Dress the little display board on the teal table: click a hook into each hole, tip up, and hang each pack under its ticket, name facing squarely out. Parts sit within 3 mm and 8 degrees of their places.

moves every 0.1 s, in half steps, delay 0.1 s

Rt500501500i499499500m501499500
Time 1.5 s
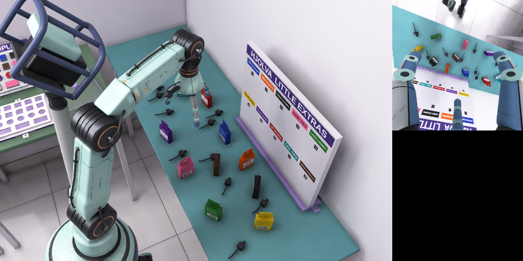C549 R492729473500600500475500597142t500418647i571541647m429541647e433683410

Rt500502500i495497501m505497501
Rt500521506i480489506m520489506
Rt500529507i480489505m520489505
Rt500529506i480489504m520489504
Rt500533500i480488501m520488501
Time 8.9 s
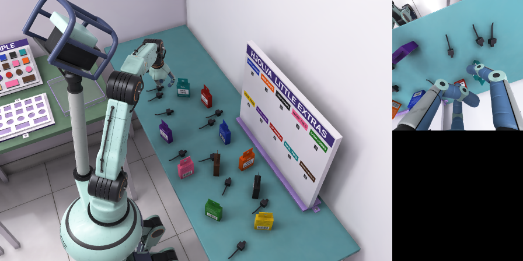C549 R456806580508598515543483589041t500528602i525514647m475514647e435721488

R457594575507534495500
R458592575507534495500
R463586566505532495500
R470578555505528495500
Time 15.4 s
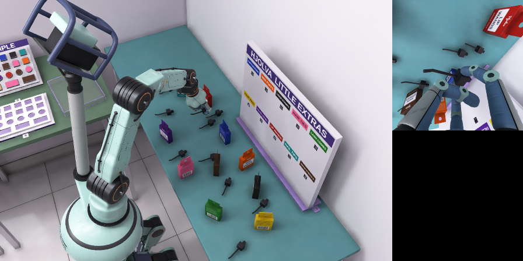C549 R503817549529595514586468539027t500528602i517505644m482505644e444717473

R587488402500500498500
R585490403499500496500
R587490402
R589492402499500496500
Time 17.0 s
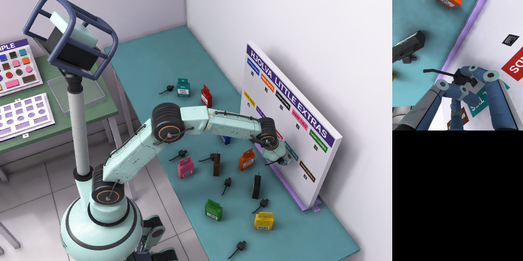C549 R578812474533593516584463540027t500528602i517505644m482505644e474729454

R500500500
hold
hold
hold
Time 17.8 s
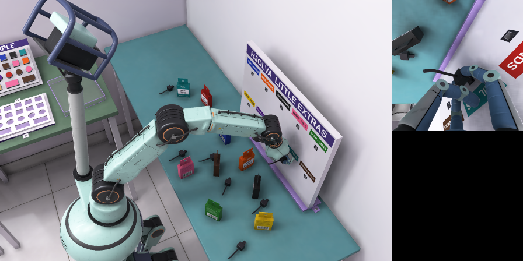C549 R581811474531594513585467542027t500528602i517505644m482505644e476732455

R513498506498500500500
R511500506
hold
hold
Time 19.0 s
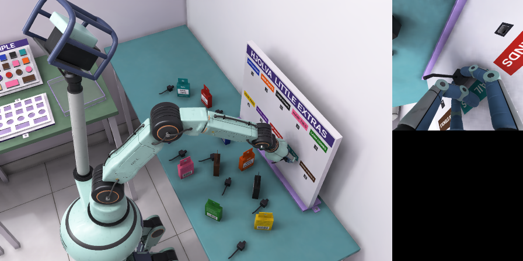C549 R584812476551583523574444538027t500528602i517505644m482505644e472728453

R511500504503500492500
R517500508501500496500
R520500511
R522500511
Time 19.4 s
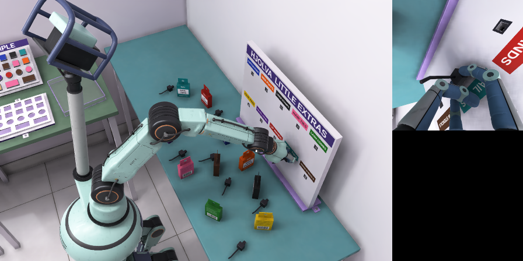C549 R586812476556579525570439536026t500528602i517501642m482501642e471727453

R522500511
R520502509
hold
hold
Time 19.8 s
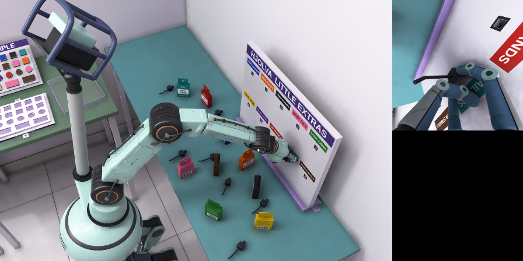C549 R587811477556579525570439536026t500528602i517496640m482496640e472728453

R509504505
R502504502
R498504500
R496502499
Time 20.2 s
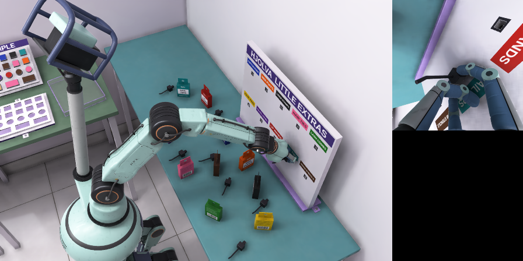C549 R587812477556579525570438536026t500528602i517498641m482498641e472727453

R498502498
hold
hold
hold
Ri508505498m492504498
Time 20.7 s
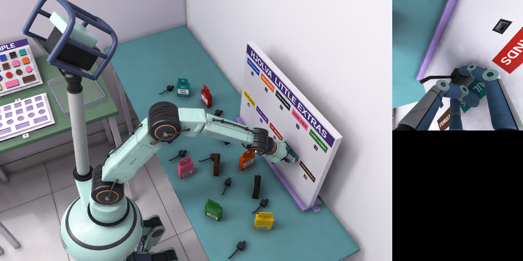C549 R586812476556579525570438536026t500528602i517501642m482502643e471727453

hold
Rm492504498
Ri510507500m491507500
Rt500500499i509510504m491510504
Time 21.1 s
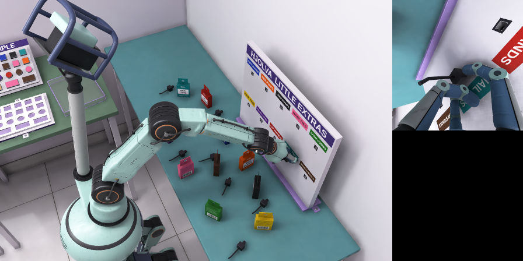C549 R586812476556579525570438536035t500528602i523505640m476505641e471727453

Ri505509505m495510505
Rt500500499i501507504m499513504
Ri499509504m500517504
R507500503i499512503m499518503
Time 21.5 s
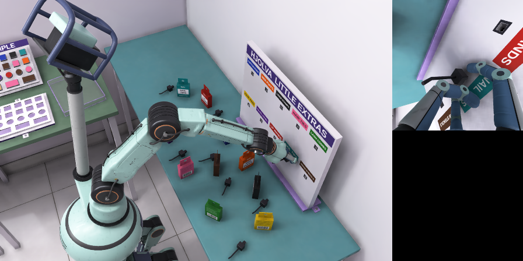C549 R585812476556579525570438536044t500528601i529512644m471511643e471727453

Rt500500501i499514503m497519503
Ri501515503m496520503
Ri503516502m494521502
R511498504i505517502m492522502
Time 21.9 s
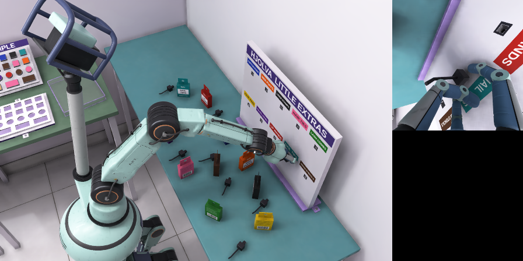C549 R584812476556579525571439536045t500528602i528515646m471514645e471726453

R504494501500500500500
R495492497502500500500
R489490494504500499500
R487490492i501492498m500493499
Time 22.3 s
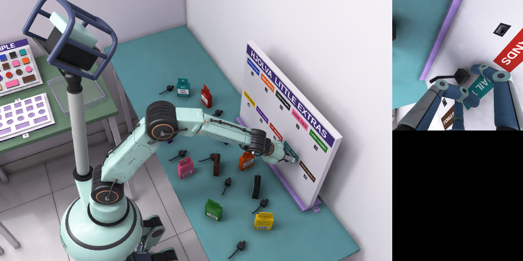C549 R583811475556579526571438535054t500528602i530523647m469523647e469725452

R491494495i500483496m502482496
R498500498500500502500i499484496m504480496
R500500500i498498500m503496500
Ri498505502m502506502
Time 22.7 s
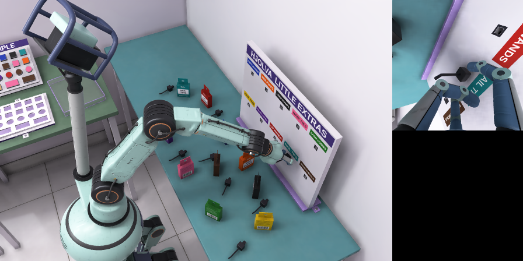C549 R581810474556579527571438534046t500528602i531510644m469509644e467724452

hold
Ri499503501m500504501
Ri500502501m500502501
R498500498
hold
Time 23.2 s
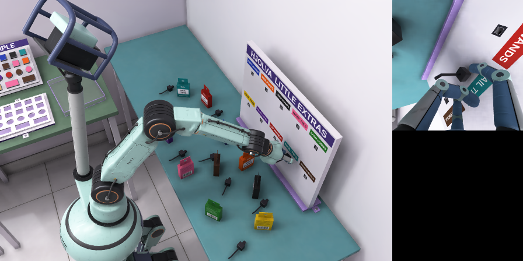C549 R581810474555579527571438534047t500528602i530516646m471516646e467724452

hold
hold
Ri490494501m510494501
Ri492496502m508496502
Ri492496502m508496502
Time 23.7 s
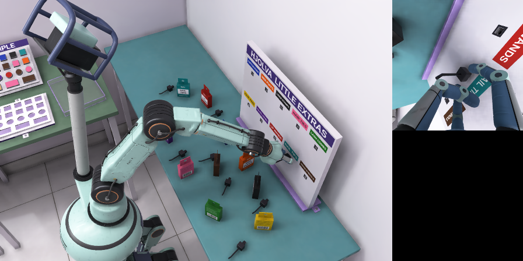C549 R581810474555579527571438534046t500528602i528516647m472516647e467723452

Ri492495501m508495501
Ri491494500m510494500
Ri489494498m511494498
Ri488494498m513494497
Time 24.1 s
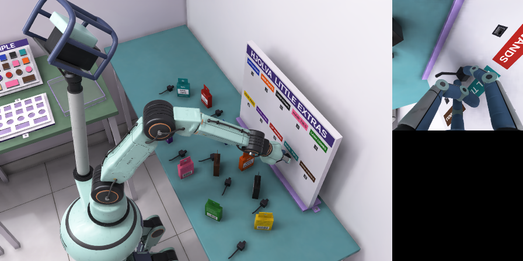C549 R581810474555579527571438534030t500528602i518510650m482509650e467723452

R500502500i487494497m515494496
Ri486495496
Rm513496495
hold
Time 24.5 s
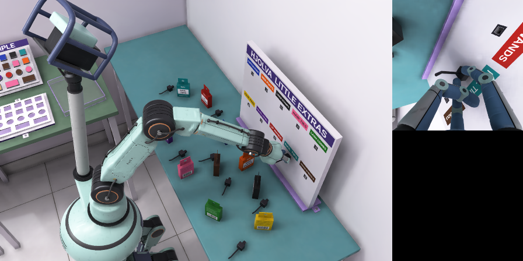C549 R581810474556579527571438534026t500528602i517507651m484507651e467723452

Ri490499497m510498496
hold
R507504503
R511504506
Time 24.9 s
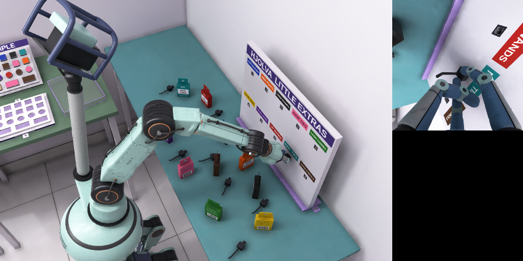C549 R581810474556579527571438534024t500528602i515506650m485506650e467723452

R516504510
R520504511
R522506511
R522508511i492506499m510505498
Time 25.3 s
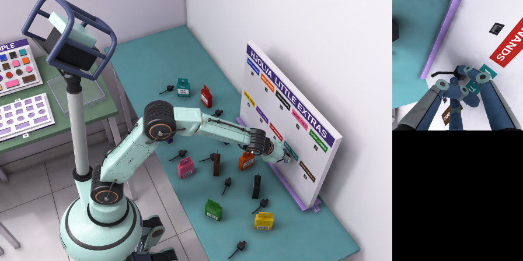C549 R582809474556579527571438534023t500528602i514500649m484500649e468724452

Ri490507499m511506498
hold
Rt500500499
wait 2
R518510510
R520510509
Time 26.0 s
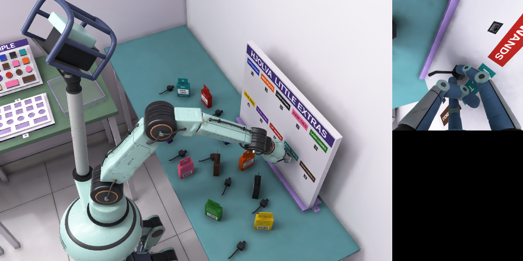C549 R583809475555579527571439534023t500528601i514497648m484497648e469725452

R522510511
R522512511
hold
hold
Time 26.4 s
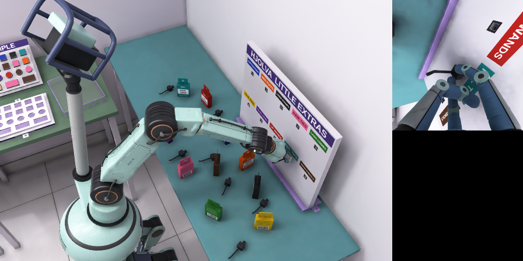C549 R584808475555579527571439534024t500528601i514494647m484494647e469725452

hold
hold
R522512511
hold
R524512513
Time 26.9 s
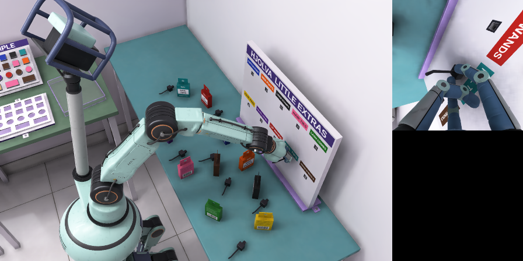C549 R584808475555579527571439534025t500528601i514493647m484493647e470725452

R524514513
hold
R522514511
hold
hold
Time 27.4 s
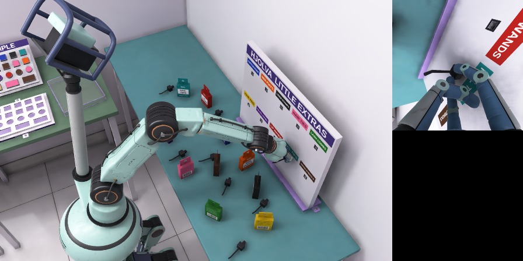C549 R584808476555579527571439534026t500528601i514491646m484492646e470726452

R511516506
R502516502
R496516499
R493514497
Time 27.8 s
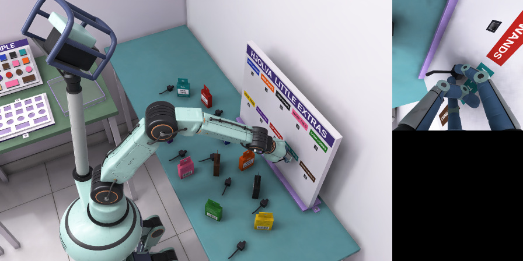C549 R583808475555579527571439534024t500528601i514495648m484495647e469725452

R498512498
R502510502
Rt500500501i490503497m512501496
Ri489502497
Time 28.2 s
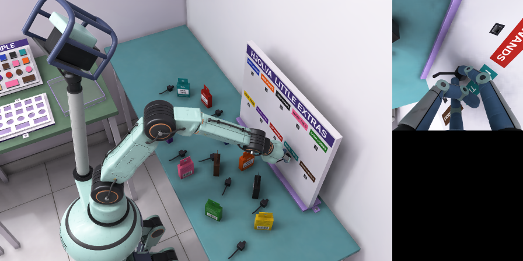C549 R582809474556579527571438534023t500528601i514502650m484503650e468724452

Ri509505501m491505501
Ri508505499m492505499
hold
Ri509505499m491505499
Ri507506500m492506500
